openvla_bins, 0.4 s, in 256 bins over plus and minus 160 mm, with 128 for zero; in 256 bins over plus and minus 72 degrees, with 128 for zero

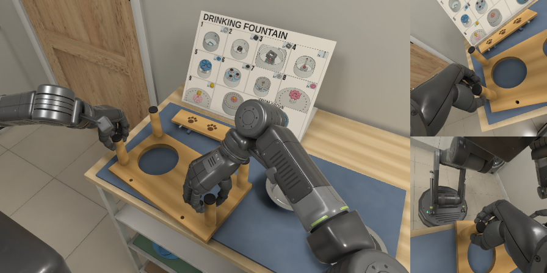R 10 144 662, 2 70 71, -94 25 -22, 24, tips 15 26 124, 21 66 125, 4 65 125, -13 63 122, -28 65 109. L -228 14 796, 3 70 71, -44 65 -62, 20, tips 15 -30 124, 21 -66 125, 4 -64 124, -12 -62 122, -28 -65 109. Base. Camera 681, -2 -70 -71

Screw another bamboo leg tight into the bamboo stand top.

127 128 128 129 167 168 7 130 151 119 127 114 124 128 121 126 128 127 128 128 127 128 129 128 129 129 169 170 5 129 120 124 128 134 125 128 130 127 128 128 128 128 128 128 128 128 128
